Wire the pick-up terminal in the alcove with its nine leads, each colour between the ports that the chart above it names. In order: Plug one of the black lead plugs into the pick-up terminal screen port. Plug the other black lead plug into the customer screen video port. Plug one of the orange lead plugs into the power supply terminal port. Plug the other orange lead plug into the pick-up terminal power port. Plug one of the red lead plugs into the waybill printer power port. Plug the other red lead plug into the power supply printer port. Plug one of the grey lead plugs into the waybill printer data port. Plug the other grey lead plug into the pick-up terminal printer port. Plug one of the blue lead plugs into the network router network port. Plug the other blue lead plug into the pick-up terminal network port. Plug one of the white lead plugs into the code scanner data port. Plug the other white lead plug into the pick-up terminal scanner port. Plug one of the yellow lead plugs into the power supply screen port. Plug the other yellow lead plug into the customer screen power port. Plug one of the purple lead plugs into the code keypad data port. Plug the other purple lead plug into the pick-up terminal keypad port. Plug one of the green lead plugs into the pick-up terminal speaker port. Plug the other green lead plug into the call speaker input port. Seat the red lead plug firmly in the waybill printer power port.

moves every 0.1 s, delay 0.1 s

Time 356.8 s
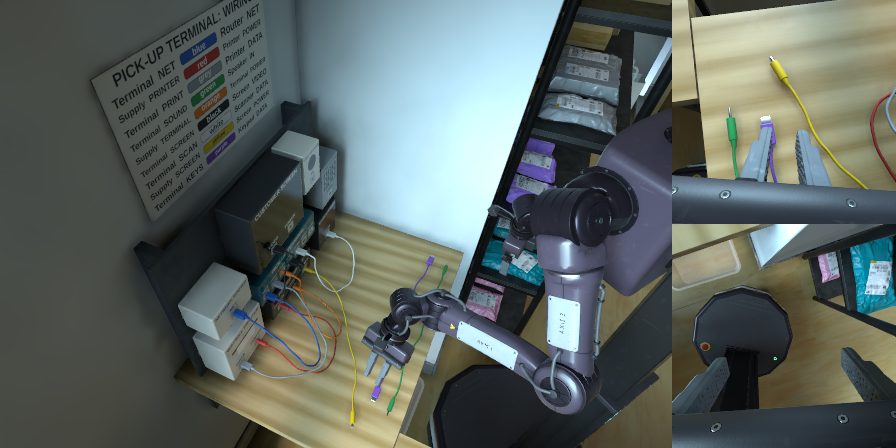C546 R628752457513599510562484577110e710709445 L521763369471587461419500559023e603697341

L485506476496482502500
L483506476496483502500
L485506478496484502500
L488505482497487501500
L491502487497491501500
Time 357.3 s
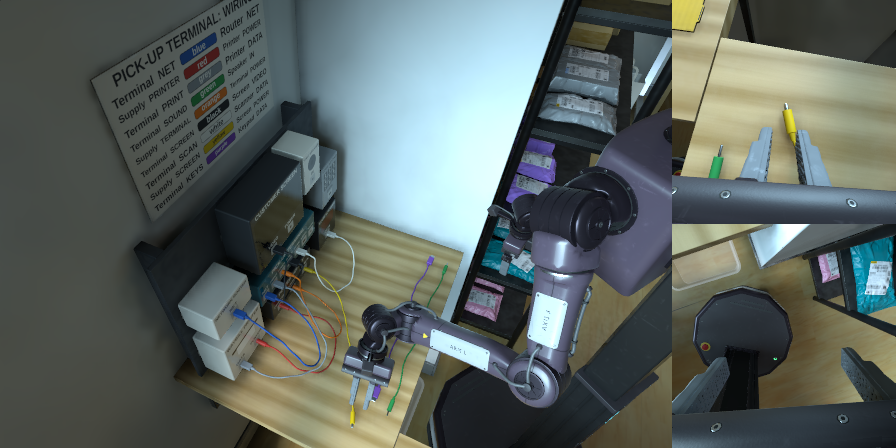C546 R628752457513599510562484577110e710709445 L512767356483583447405500530023e591699346

L495501492498494501500
L498500496499496500500
hold
L501499499
hold
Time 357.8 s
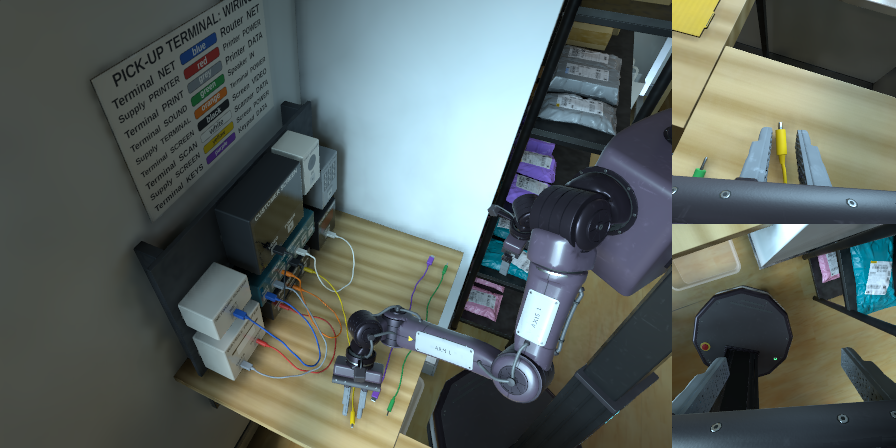C546 R628752457513599510562484577110e710709445 L510768353488582444402500521023e588699347

hold
L502504500
L503509500500501501500
L502510500
L502509500
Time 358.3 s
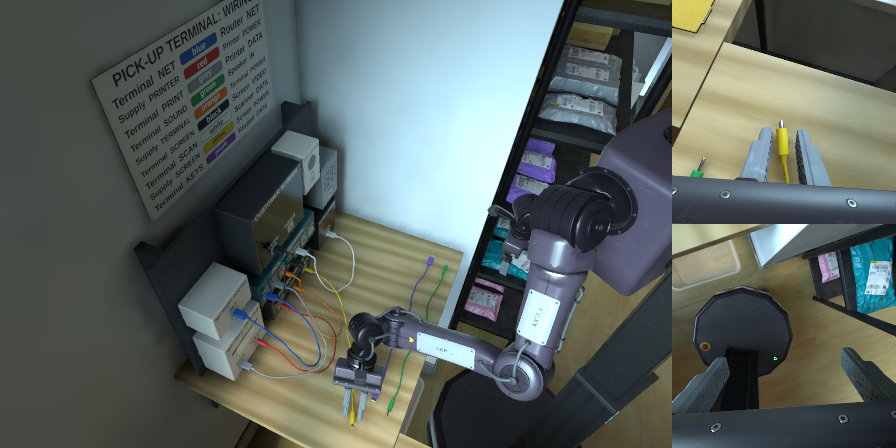C546 R628752457513599510562484577110e710709445 L510772353487582444403500522023e589701349

L502507500
L502506500
hold
hold
hold
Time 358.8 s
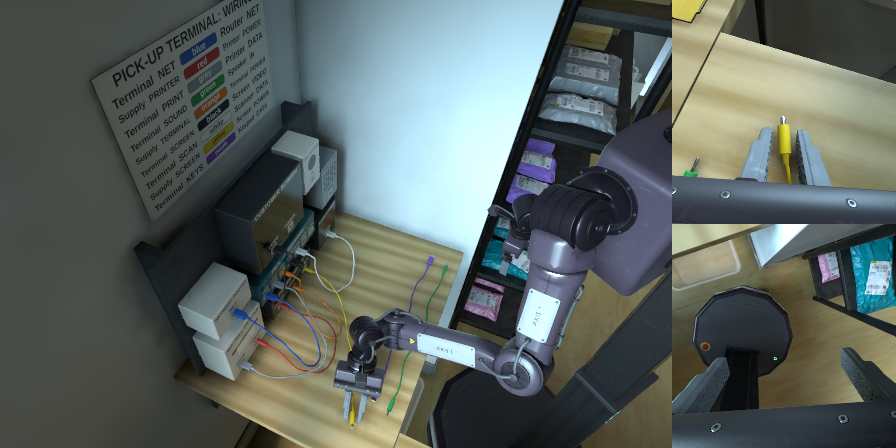C546 R628752457513599510562484577110e710709445 L510774353487582444403500522023e590702351

L501499499500500500477
hold
L501499500
hold
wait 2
L501497501500502500500
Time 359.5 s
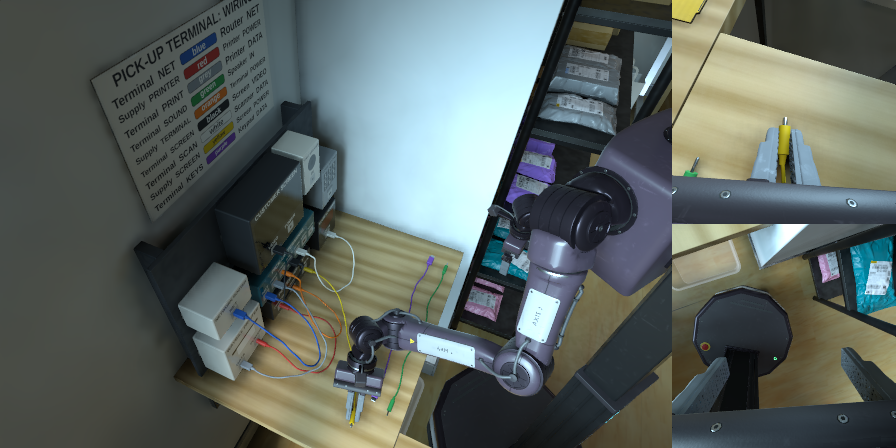C546 R628752457513599510562484577110e710709445 L510774353487582444403500522010e590702351

L502494503500504500500
L503490506500508500500
L504487510501513500500
L505487513501517500500
L506489515500518500500e512492484
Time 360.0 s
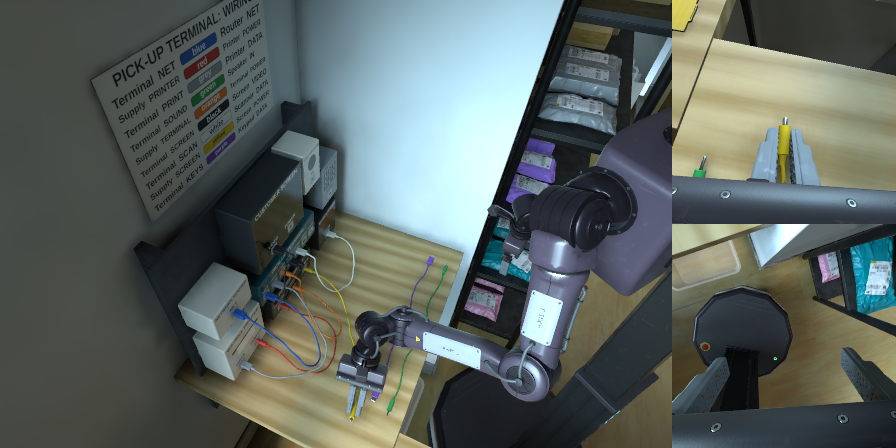C546 R628752457513599510562484577110e710709445 L511770357478582448407500538010e595700346

L506492517500518500500
L504493517500518500500
L504493518500518501500
L504492519500518501500
L503490521500518501500
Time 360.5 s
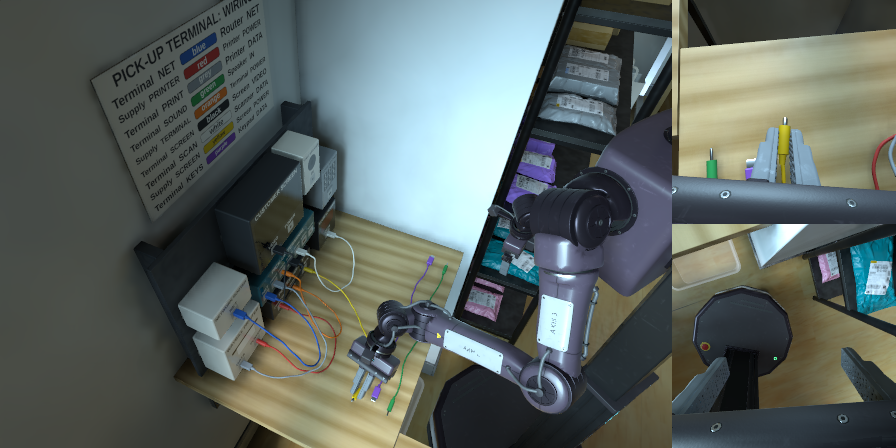C546 R628752457513599510562484577110e710709445 L513766367461582458426500567010e600696340

L503488523499518501500
L503487523499519501500
L501486524500519501500
L502485525500518501500e499491490
L503484525499518502500e496490489
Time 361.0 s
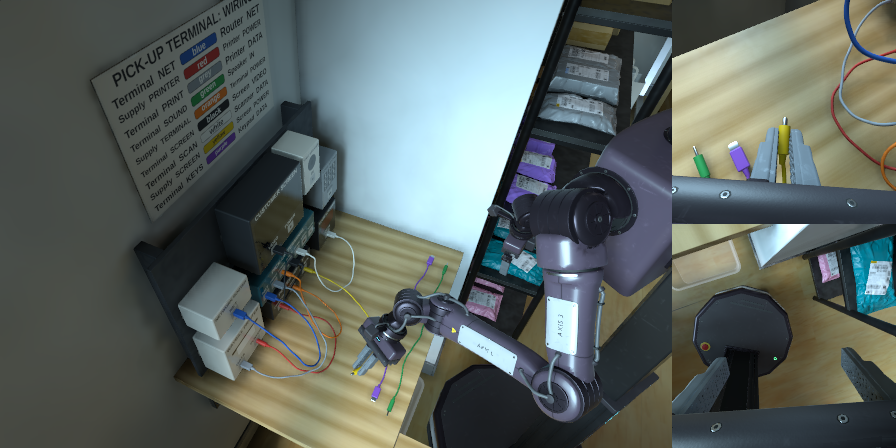C546 R628752457513599510562484577110e710709445 L514759380448581473454500589010e601691334

L502484526500518502500e499492492
L503485526500518501500
L503484526500518502500
L503484526500518502500
L503485526500518501500
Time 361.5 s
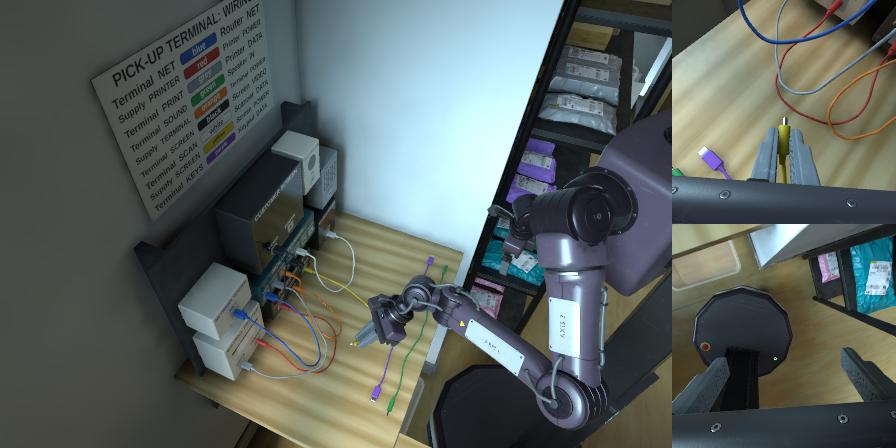C546 R628752457513599510562484577110e710709445 L514751394439579492487500599010e601687330

L503485526500518501500
L503484526500518502500
L504484526501519502500
L505485526501519501500e505500500
L505484526501518501500
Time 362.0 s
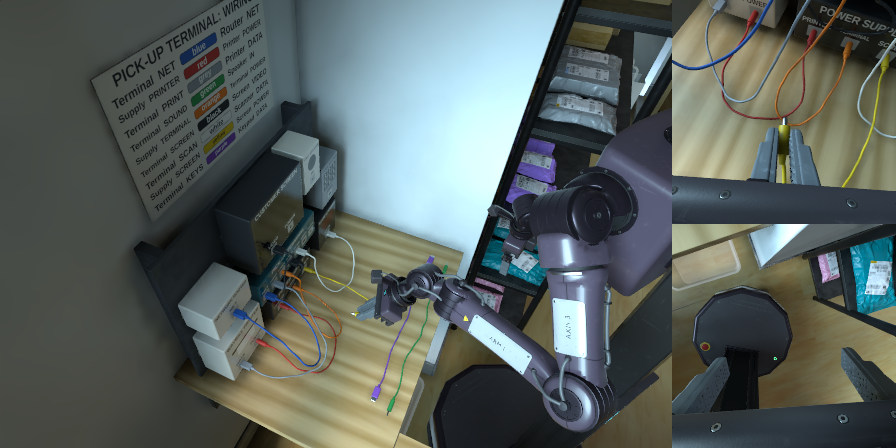C546 R628752457513599510562484577110e710709445 L515743409438577515523500597010e603687330

L504484526501518502500
L504484526501518502500
L505485526501518501500
L506485526501519501500
L505484526501519501500
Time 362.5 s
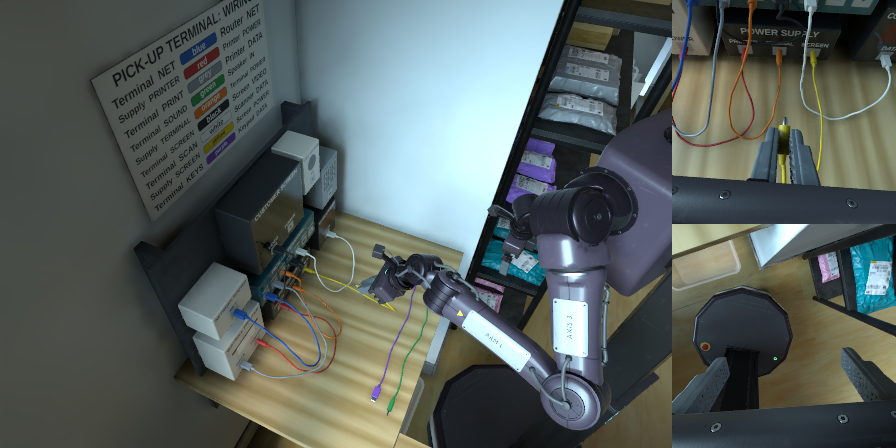C546 R628752457513599510562484577110e710709445 L517735424445575536555500584010e600690332

L505483527501518501500
L503481528501518501500e467505509
L499477529500518500500e456504513
L488474524499510499500e449503520
L474472515498497498500e445501525
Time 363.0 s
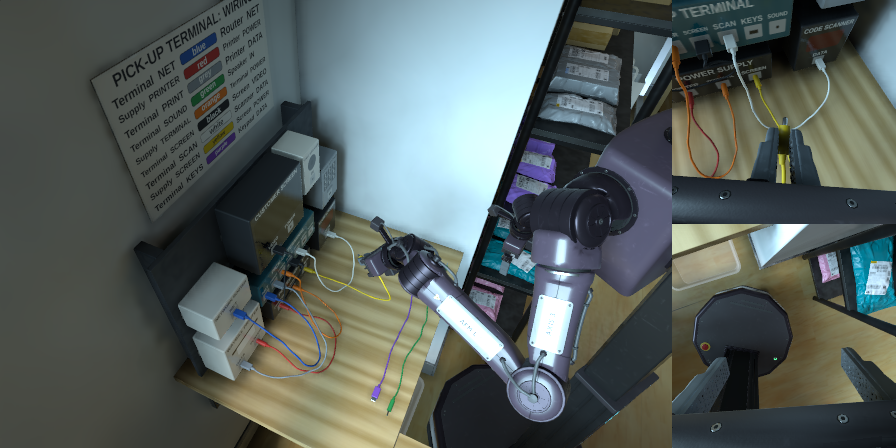C546 R628752457513599510562484577110e710709445 L517724439459574553579500561010e581692339

L467474505497488497500
L466477499497484497500
L466480497497483497500e448477518
L465482498497482497500e443462512
L464484499498483497500e449456511
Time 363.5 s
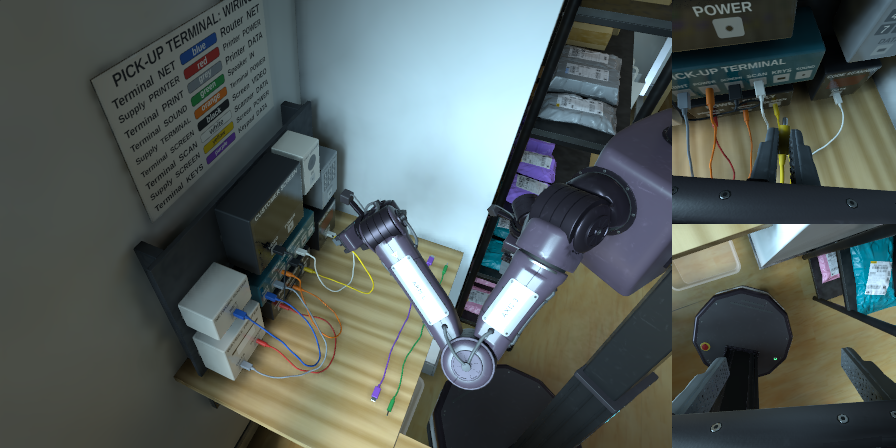C546 R628752457513599510562484577110e710709445 L498711441452579538562500579010e552683350

L466486501498486497500e457456511
L474490501499490498500e471465509
L484493501500494499500e484478506
L493495501500497500500e491487504
L499497500500499500500
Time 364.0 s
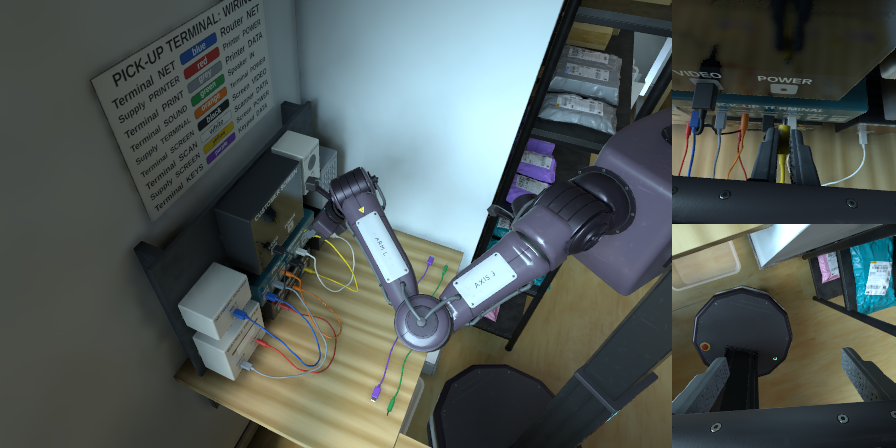C546 R628752457513599510562484577110e710709446 L482706442448582526544500590010e537667354

L501499499
hold
hold
hold
hold
L498499501e497496502
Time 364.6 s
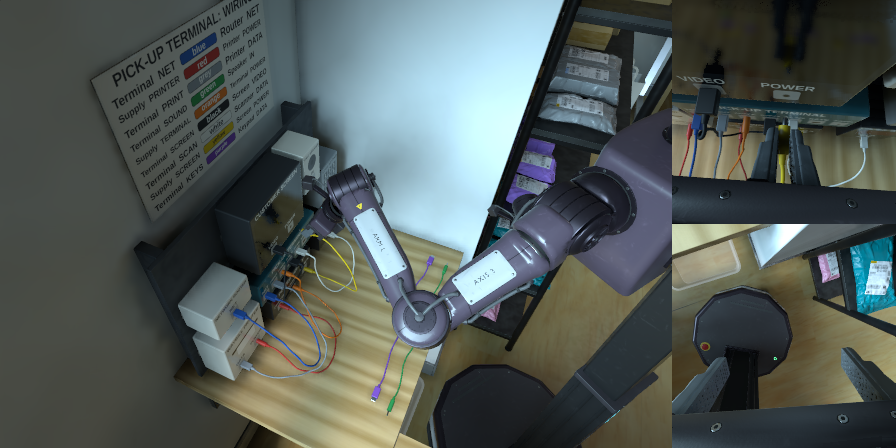C546 R628752457513599510562484577110e710709445 L482706442448582526544500590010e537667354

L493499503e494490503
L491498504500500500500e494491505
L492498504e495493505
L495498503
L497498502
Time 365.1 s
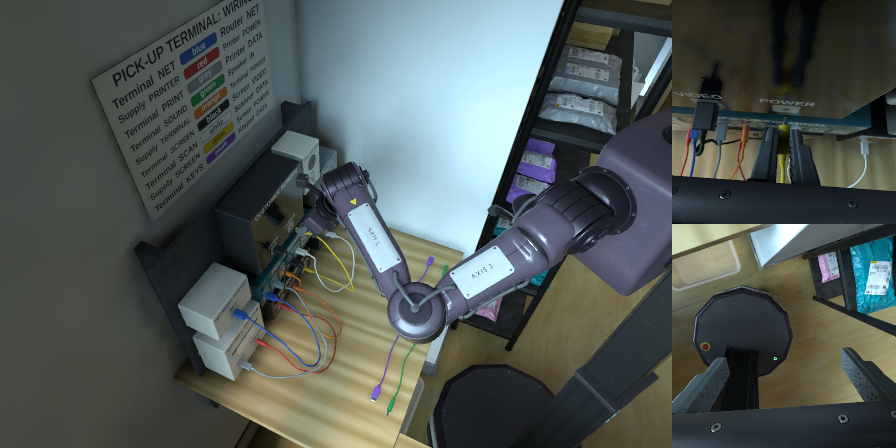C546 R628752457513599510562484577110e710708445 L478706444449582525544500590010e535663356

L498499501
L498499501
L497498502
L496498502
L495498503
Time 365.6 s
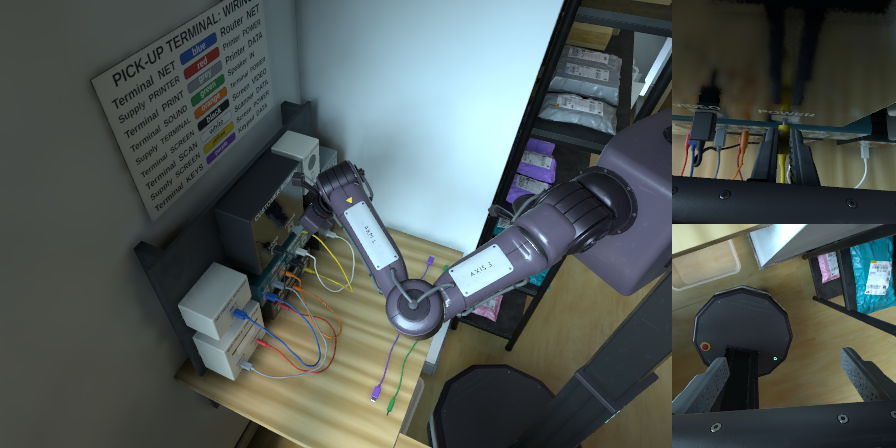C546 R628752457513599510562484577110e710709445 L476706444449582525544500590010e534663358

L493497503
L492497504
L491498505
L492498504
hold
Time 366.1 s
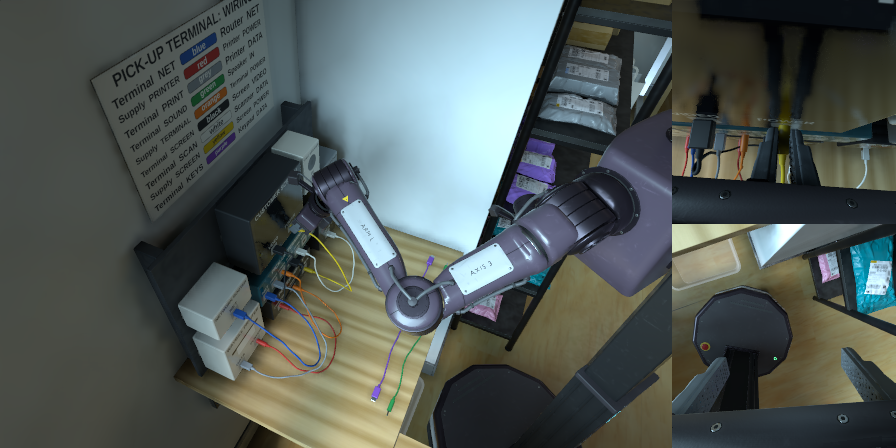C546 R628752457513599510562484577110e710709445 L474706445450583524544500590010e534664360

L497498501
L500498500
L502498499
L503498499
hold
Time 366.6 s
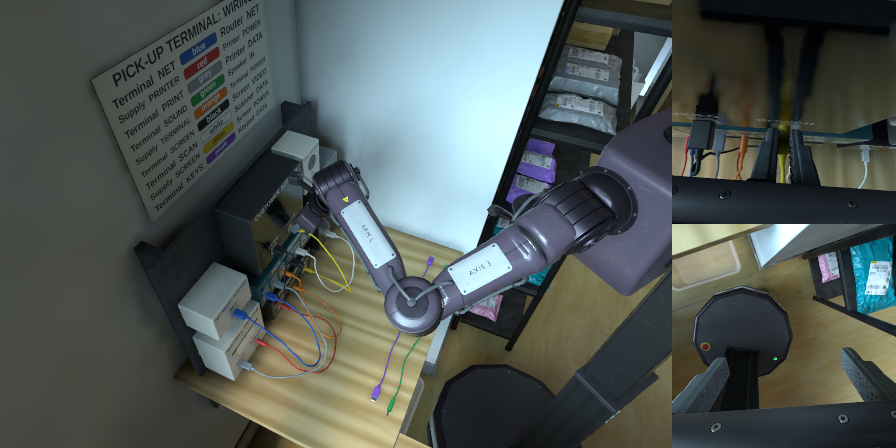C546 R627752457513599510562484577110e710709445 L474706445449582525544500590010e534663358

hold
hold
L503498499500500500516
hold
hold
hold
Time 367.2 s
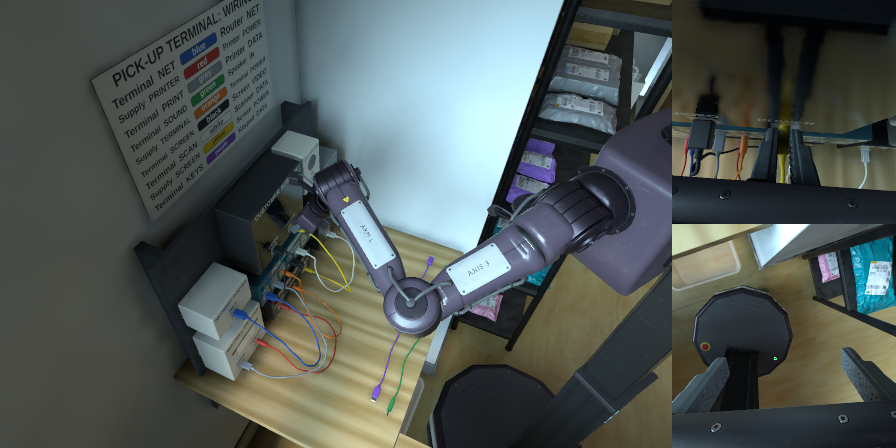C546 R628752457513599510562484577110e711708445 L474706445449582525544500590013e534663358

hold
hold
L502499499
L506496498e498491495
L511492496e495478490
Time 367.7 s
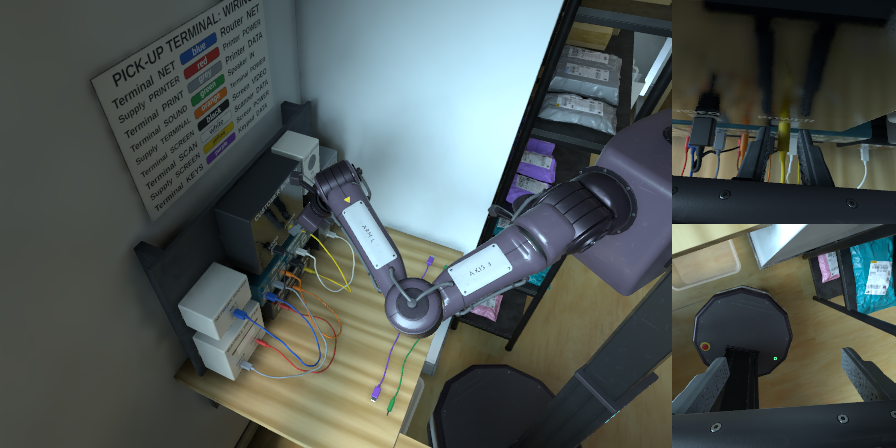C546 R628752457513599510562484577110e710708445 L476706445449582525544500590026e534661357

L517484497501504502500e496468484
L522478501502508504500e499468482
L528483508502512504500
L532494513502515503500
L535509514501517501500
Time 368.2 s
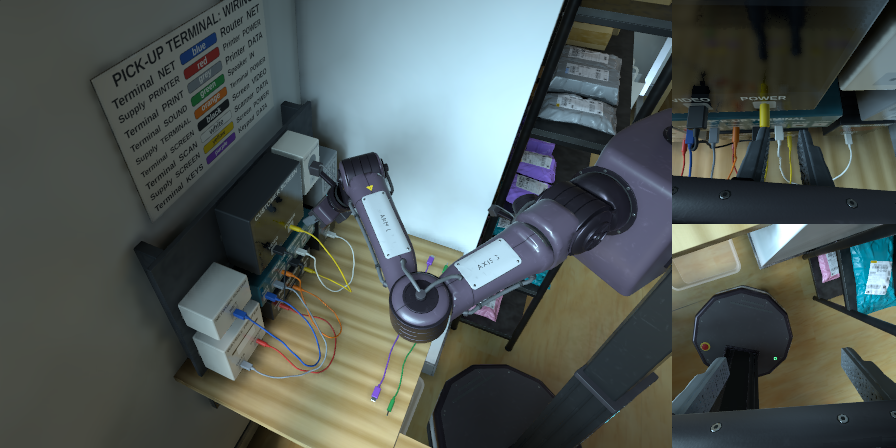C546 R628752457513599510562484577110e710709445 L488699448450578536559500581026e534652349

L537522514500517500500
L539528513500517500500
L541530512499518499500e510515493
L542530512499518499500e507509495
L542530512499517499500
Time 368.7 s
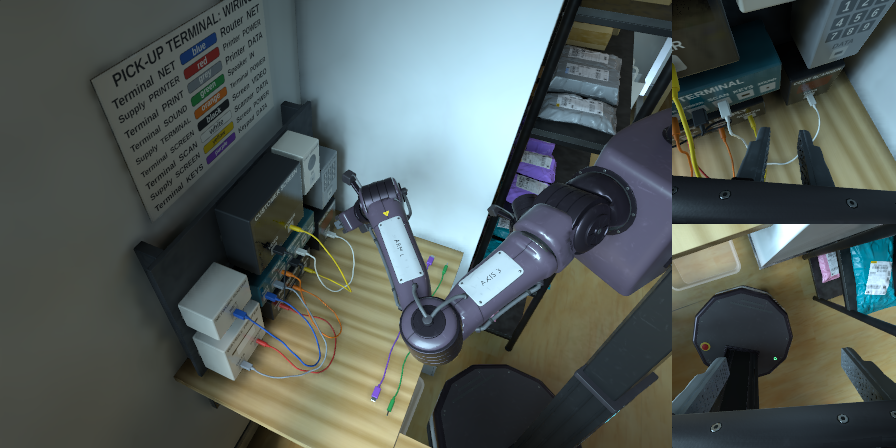C546 R628752457513599510562484577110e710709445 L509714455465579550582500557026e540661345

L542531512499517499500
L541531512500517499500
L541531511500517500500
L541530511499517500500
L541530511499518500500
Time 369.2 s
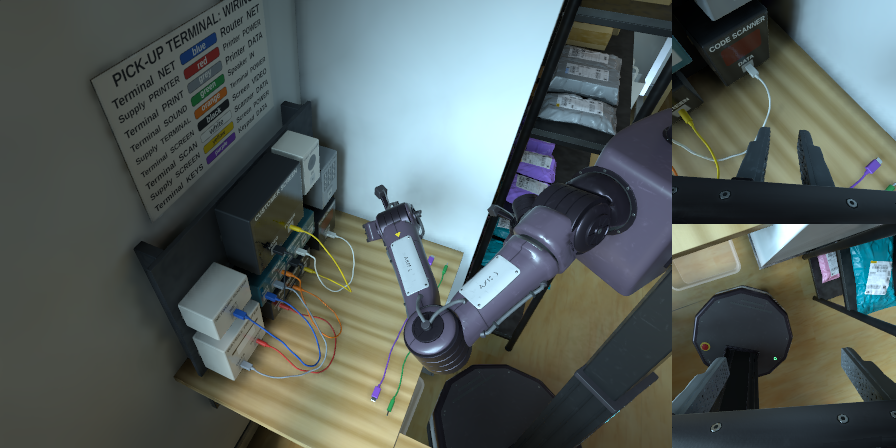C546 R628752457513599510562484577110e710709445 L532732462483581557596500528026e543669346

L541530511499518500500
L541531510499517500500
L541531510499517500500
L541531510499517500500
L540531510500516500500
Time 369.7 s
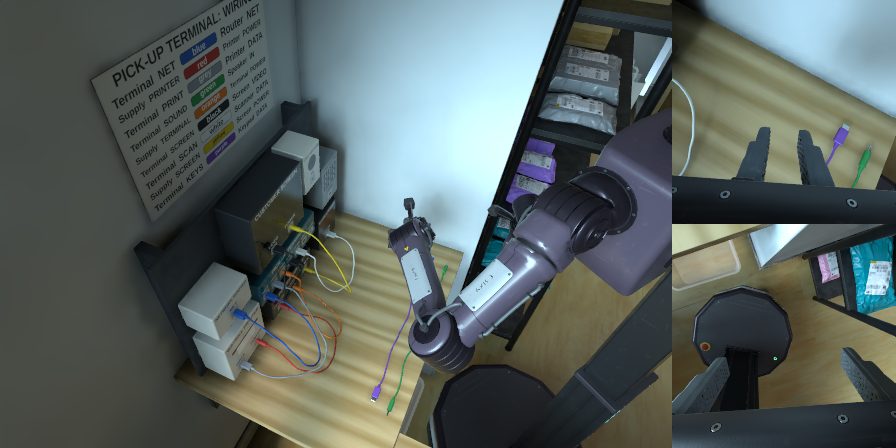C546 R628752457513599510562484577110e710709445 L554750468503582557600501494026e548681353

L540532509500516500500
L539531508500516500500
L534526507500514500500
L527522506500511500500
L519515504500508500500
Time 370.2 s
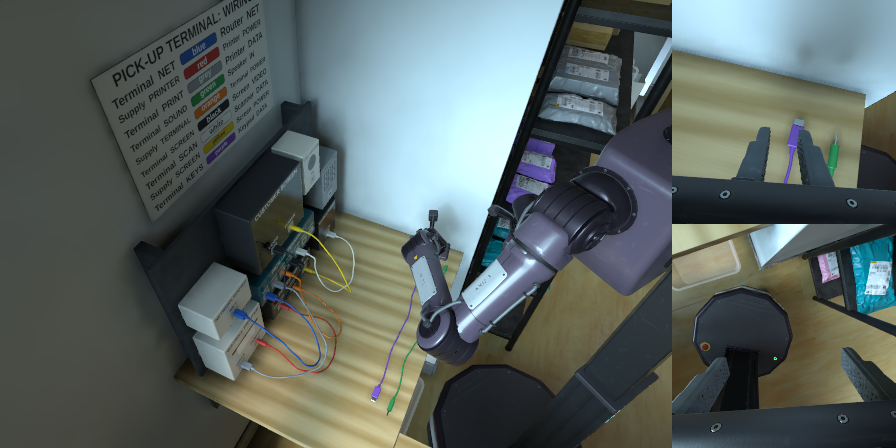C546 R628752457513599510562484577110e710709446 L572766473518582554595501467026e554691361

L512508502500504500500
L506503500500502500500
hold
hold
hold
L499505499
